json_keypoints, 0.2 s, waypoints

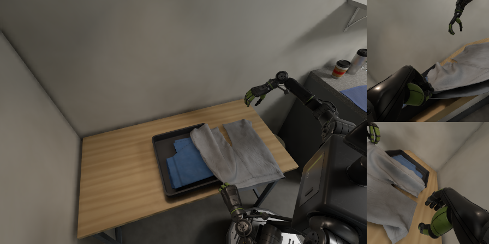R 423 -499 176, 19 19 -96, 69 67 27, 47, tips 15 16 124, 21 77 125, 4 78 125, -12 78 122, -28 80 109. L 350 40 85, 42 -46 -78, -54 57 -62, 0, tips 12 -43 123, 21 -49 125, 4 -52 127, -12 -47 122, -27 -49 109. Base. Camera 305 466 1029, 37 -55 -75, -86 -52 -4
{"right": {"points": [400.2, -521.1, 291.7, 400.0, -521.3, 167.2, 445.8, -476.4, 184.8], "thumb": [14.9, 16.1, 124.2], "index": [21.0, 77.4, 125.4], "middle": [3.7, 77.9, 124.9], "ring": [-12.3, 77.9, 121.5], "little": [-27.6, 80.4, 109.2]}, "left": {"points": [299.4, 95.6, 178.6, 344.1, 45.8, 78.5, 354.9, 34.5, 91.0], "thumb": [11.9, -43.4, 123.2], "index": [21.4, -48.5, 125.1], "middle": [4.2, -51.8, 127.4], "ring": [-12.4, -47.3, 122.0], "little": [-27.1, -48.6, 109.1]}, "base": [0.0, 0.0, 0.000]}

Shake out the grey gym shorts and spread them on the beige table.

{"right": {"points": [379.9, -541.3, 272.9, 382.0, -538.8, 148.5, 427.8, -494.8, 167.9], "thumb": [15.0, 16.0, 124.2], "ring": [-12.3, 77.8, 121.5], "little": [-27.6, 80.6, 109.2]}, "left": {"points": [299.6, 95.8, 178.6, 344.3, 46.1, 78.4, 355.2, 34.8, 90.8], "thumb": [22.1, -83.9, 96.3], "index": [17.7, -23.7, 110.4], "middle": [5.2, -34.3, 117.1], "ring": [-12.4, -48.2, 122.0]}, "base": [0.1, -0.1, 0.000]}
